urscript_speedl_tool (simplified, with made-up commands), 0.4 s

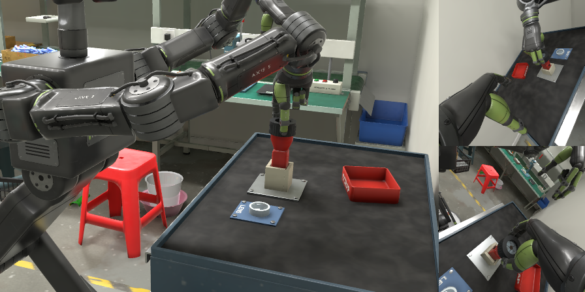R 139 311 1033, 1 100 0, 1 0 100, 49, tips 15 14 124, 23 78 126, 6 79 125, -10 42 56, -22 41 52. L 148 203 1259, 2 100 -2, -65 3 75, 96, tips 15 12 123, 23 -106 124, 6 -106 125, -10 -40 66, -21 -39 60. Base. Camera 458, 1 33 94, 100 -3 0

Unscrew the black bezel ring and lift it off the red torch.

right: speedl(in_tool([0.001, -0.001, -0.001, 0.00, 0.01, -0.01]), a=5)
right: rq_move(164)
right: set_thumb([-0.001, -0.006, 0.001])
right: set_index([0.001, 0.003, 0.000])
right: set_middle([0.000, 0.004, 0.001])
right: set_ring([0.000, 0.000, 0.000])
right: set_little([0.000, 0.000, 0.000])
left: speedl(in_tool([0.002, 0.000, -0.001, 0.00, 0.00, 0.00]), a=5)
left: rq_move(0)
left: set_thumb([0.000, 0.000, 0.000])
left: set_index([0.000, 0.000, 0.000])
left: set_middle([0.000, 0.000, 0.000])
left: set_ring([0.000, 0.000, 0.000])
left: set_little([0.000, 0.000, 0.000])
set_base([0.000, 0.000, 0.000])
